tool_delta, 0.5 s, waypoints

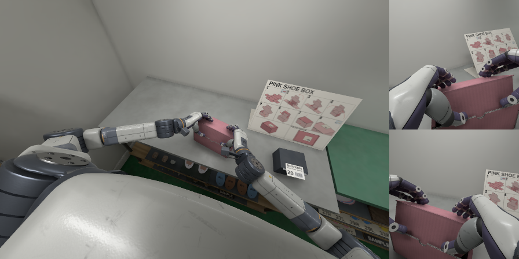R 151 536 330, -35 75 56, 45 -39 81, 69, tips 13 4 125, 21 89 125, 4 89 125, -13 89 122, -28 91 109. L 62 532 378, 66 75 0, -44 39 -81, 69, tips 15 -5 124, 21 -89 125, 4 -89 125, -13 -90 122, -28 -91 109. Base. Head 21 56. Camera 1533, 0 83 57, 100 0 0

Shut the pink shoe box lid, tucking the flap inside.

R495487508524500517499t502500499i500500500m500500500r501501500l500500500 L492514510475501483501i500500500m500500500r500502500l499500500 B500500500
